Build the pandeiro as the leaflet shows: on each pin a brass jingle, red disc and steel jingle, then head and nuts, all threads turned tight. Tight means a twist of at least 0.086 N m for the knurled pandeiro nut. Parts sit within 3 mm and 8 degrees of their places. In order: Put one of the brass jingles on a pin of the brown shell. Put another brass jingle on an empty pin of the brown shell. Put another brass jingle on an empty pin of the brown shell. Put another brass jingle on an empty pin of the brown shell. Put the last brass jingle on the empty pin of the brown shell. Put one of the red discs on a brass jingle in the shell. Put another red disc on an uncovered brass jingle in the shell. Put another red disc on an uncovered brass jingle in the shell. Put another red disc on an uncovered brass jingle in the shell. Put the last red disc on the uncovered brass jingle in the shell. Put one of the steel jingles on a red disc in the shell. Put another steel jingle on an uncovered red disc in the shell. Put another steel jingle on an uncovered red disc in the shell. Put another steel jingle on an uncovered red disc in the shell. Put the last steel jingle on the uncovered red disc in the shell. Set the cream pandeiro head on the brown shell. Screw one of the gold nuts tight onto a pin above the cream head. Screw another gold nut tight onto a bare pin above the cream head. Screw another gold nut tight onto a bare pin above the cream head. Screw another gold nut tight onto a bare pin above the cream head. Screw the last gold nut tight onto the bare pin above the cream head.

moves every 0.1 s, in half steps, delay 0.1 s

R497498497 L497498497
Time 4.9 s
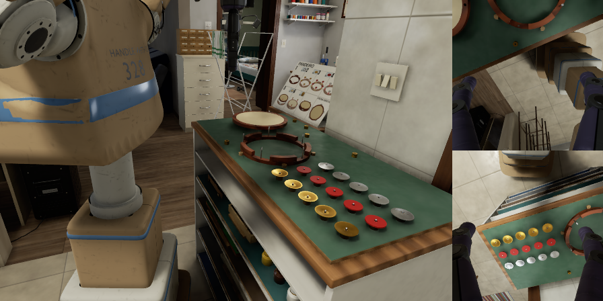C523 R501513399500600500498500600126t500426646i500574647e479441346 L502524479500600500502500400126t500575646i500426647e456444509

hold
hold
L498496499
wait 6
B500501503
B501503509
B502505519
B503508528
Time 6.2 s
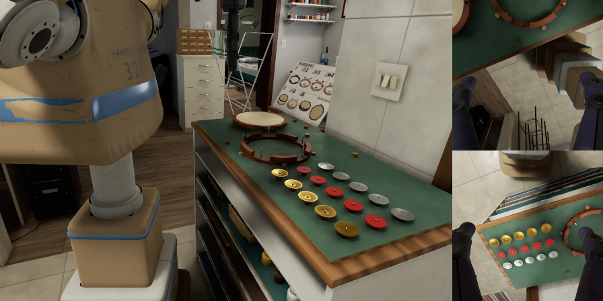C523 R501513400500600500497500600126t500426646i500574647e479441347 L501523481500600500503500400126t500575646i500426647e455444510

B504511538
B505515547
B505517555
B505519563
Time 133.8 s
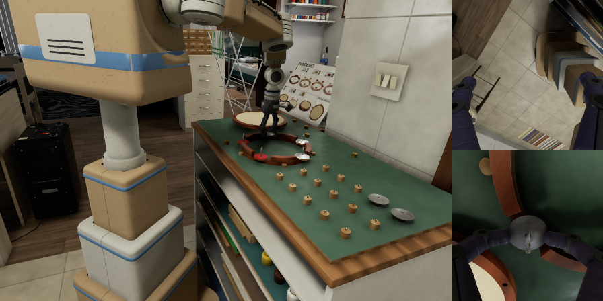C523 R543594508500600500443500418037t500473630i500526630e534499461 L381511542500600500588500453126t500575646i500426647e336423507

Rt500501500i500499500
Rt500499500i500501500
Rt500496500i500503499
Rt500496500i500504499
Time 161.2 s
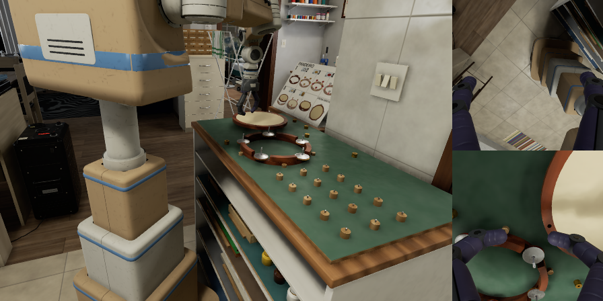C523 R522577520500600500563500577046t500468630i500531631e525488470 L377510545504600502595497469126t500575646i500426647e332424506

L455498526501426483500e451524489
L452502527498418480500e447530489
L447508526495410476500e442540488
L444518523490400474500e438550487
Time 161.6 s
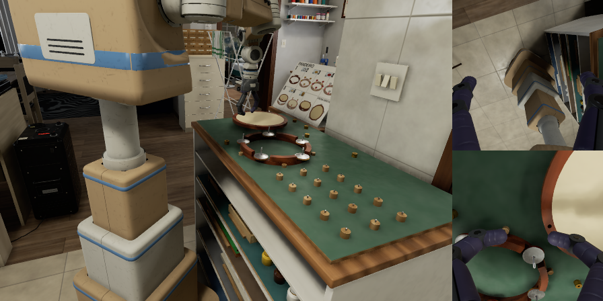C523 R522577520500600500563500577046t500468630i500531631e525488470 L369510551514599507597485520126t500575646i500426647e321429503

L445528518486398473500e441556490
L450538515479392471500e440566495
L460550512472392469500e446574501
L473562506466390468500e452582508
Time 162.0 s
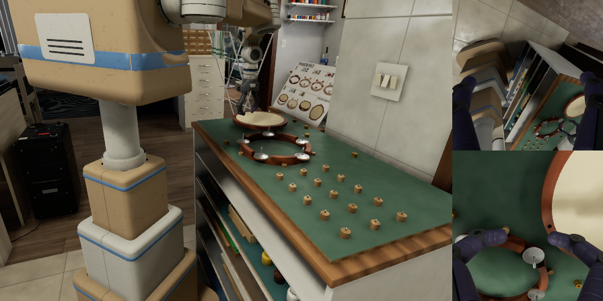C523 R522577520500600500563500577046t500468630i500531631e525488470 L358516556528595512554474580126t500575646i500426647e307441500

L485574500457390469500e458590514
L503582495452394470500e469594524
L521586492446400474500e481596533
L536590487441404478500e494598542
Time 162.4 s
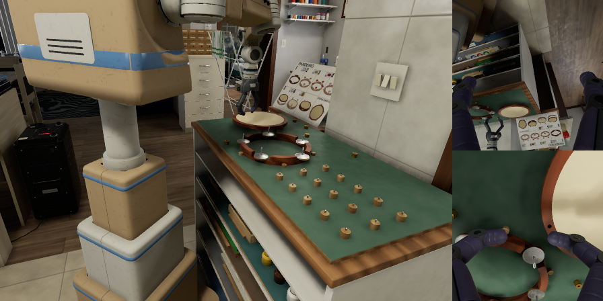C523 R522577520500600500563500577046t500468630i500531631e525488470 L355531557540591511478498598126t500575646i500426647e298459502

L551588483439408483500e506598548
L562582477439416491500e518586553
L574578474437420498500e531582562
Re495502506 L577572471438426504500e543572567
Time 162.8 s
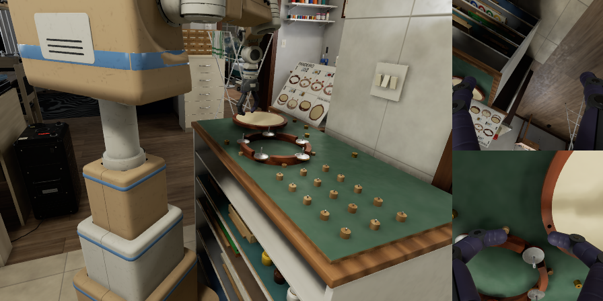C523 R522577520500600500563500577046t500468630i500531631e525488470 L364549555548588501428539557126t500575646i500426647e298478511

L576562474445434512500e550556564
L570552477453438518500e560542570
L562546477459442525500e565528566
L554538480467446529500e568518561
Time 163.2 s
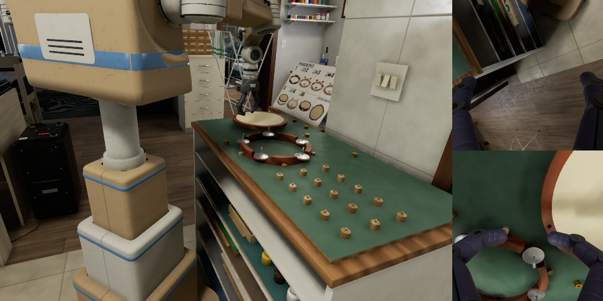C523 R522577520500600500563500577046t500468630i500531631e525488470 L381565549543589487410542493126t500575646i500426647e311491527

L544530487474448533500e571506558
L535526492481450533500e570494552
L523518500489454533500e568484547
L514512506497456532500e564482540
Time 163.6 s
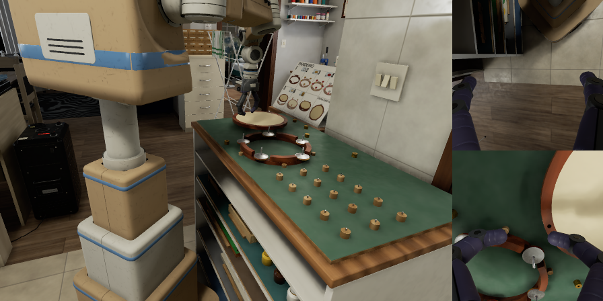C523 R522577520500600500563500577046t500468630i500531631e525488470 L389571547530594483411521459126t500575646i500426647e322491535

L508506512503458530500e563476536
L503502516506462527500e559476531
L499498519509466524500e550480523
L497496518510472520500e546478520
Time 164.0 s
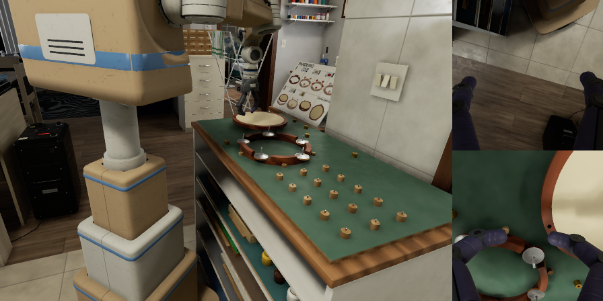C523 R522577520500600500563500577046t500468630i500531631e525488470 L390574551511599491427502432126t500575646i500426647e335485543

L494494516509478516500e538480516
Re493500504 L496492514510482512500e530482510
L497494509507486508500e521490508
L497494505504492505500e514492506
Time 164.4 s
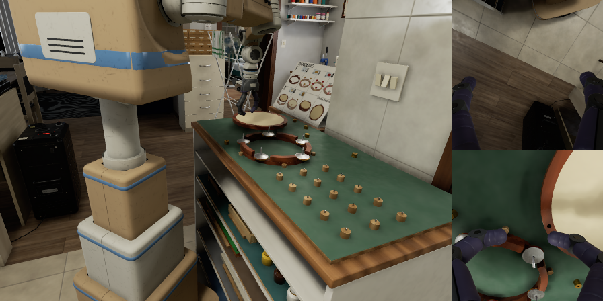C523 R522577520500600500563500577046t500468630i500531631e525487470 L389573554502600498437500422126t500575646i500426647e340482544

hold
hold
L501498496
hold
hold
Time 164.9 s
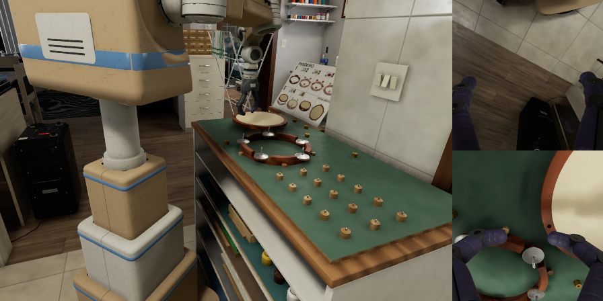C523 R522577520500600500563500577046t500468630i500531631e525487470 L389573556500600499440500420126t500575646i500426647e341481545

hold
L501496496
L500494494
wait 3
L510496499502498499500
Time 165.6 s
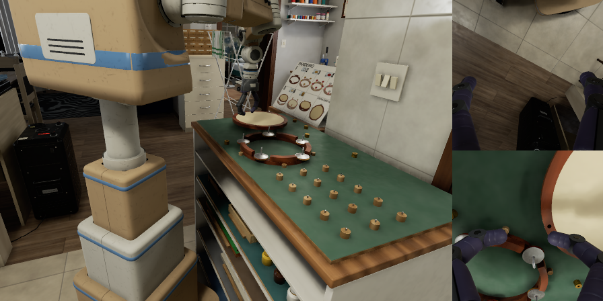C523 R522577520500600500563500577046t500468630i500531631e525487470 L389573555500600499440500420126t500575646i500426647e341481545

L526496503502496499500
L551496510501494502500
L575496515501492502500e584494517
L596496520500488500500e600490514
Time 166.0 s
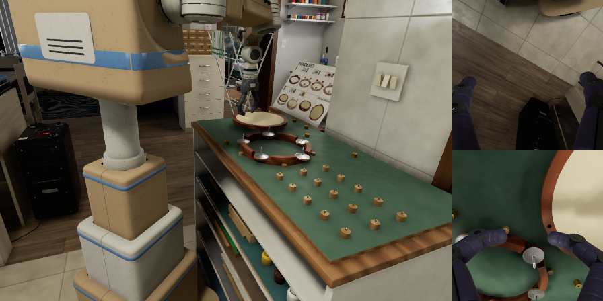C523 R522577520500600500563500577046t500468630i500531631e525487470 L395573557500600500443499418126t500575646i500426647e346481546

L607496525502486499500e614494506
L612494527502486499500e620504498
L610496526502488499500e622508489
L602496522501488498500
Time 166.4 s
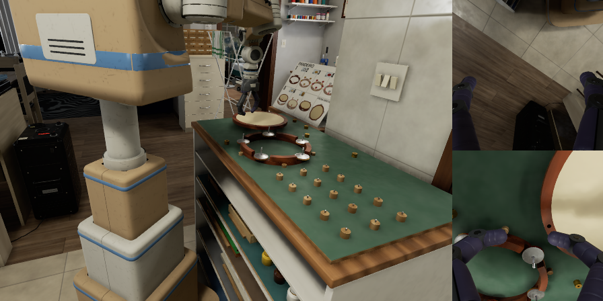C523 R522577520500600500563500577046t500468630i500531631e525488470 L417572563499600500451499413126t500575646i500426647e368480547

L589496518501490498500
L560496513502492499500
L536496508
L515498502
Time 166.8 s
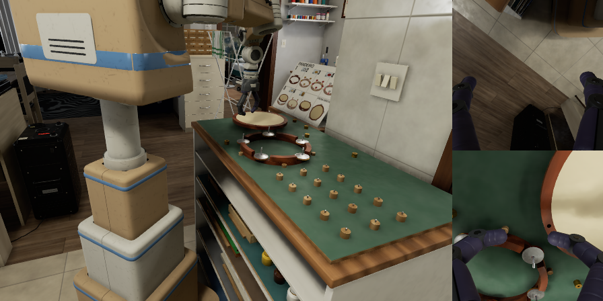C523 R522577520500600500563500577046t500468630i500531631e525487469 L433572567499600500456499410126t500575646i500426647e388482543

hold
hold
L497496497
hold
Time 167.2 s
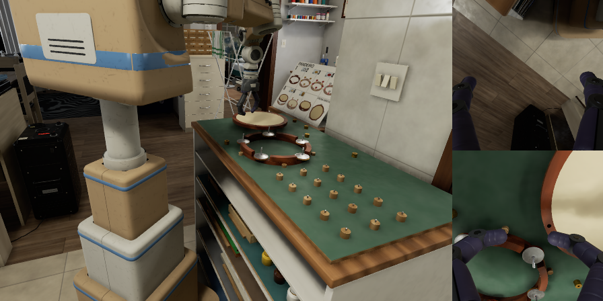C523 R522577520500600500563500577046t500468630i500531631e525487469 L435572567500600500456500410126t500575646i500426647e391482541

hold
L495496497
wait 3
Rt500497502i500503502
Rt500481508i500520509
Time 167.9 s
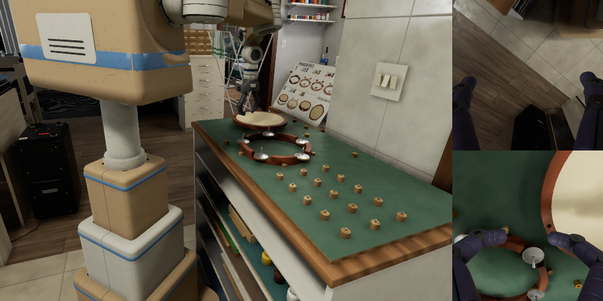C523 R522577520500600500563500577046t500468630i500531631e525487469 L435572567500600500456500410126t500575646i500426647e391482542

Rt500455507i500546509
Rt500443497i500561497
Rt500454489i500551488
Rt500475489
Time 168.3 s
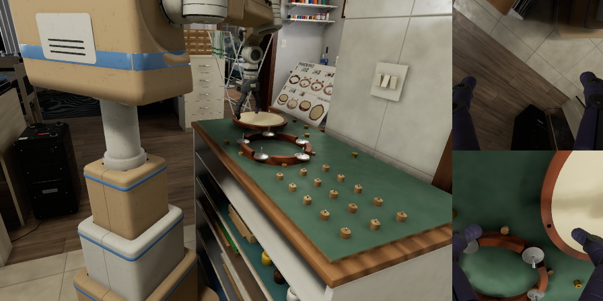C523 R522577520500600500563500577126t500425639i500574641e525487469 L435572567500600500456500410126t500575646i500426647e391482542

Rt500489493
hold
hold
Lt500502499i500498499
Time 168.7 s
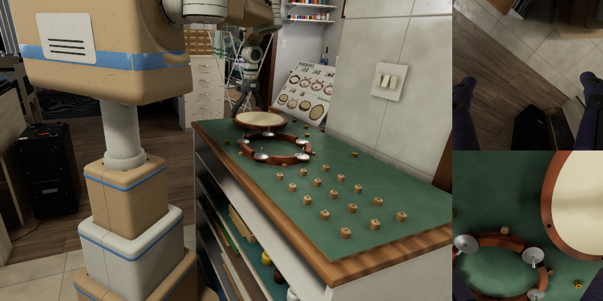C523 R522577520500600500563500577126t500399626i500602629e525487469 L435572567500600500456500410126t500575646i500426647e391482542

Lt500509495i500491496
Lt500518488i500481489
Lt500524483i500476485
Lt500518486i500480486
Lt500510491
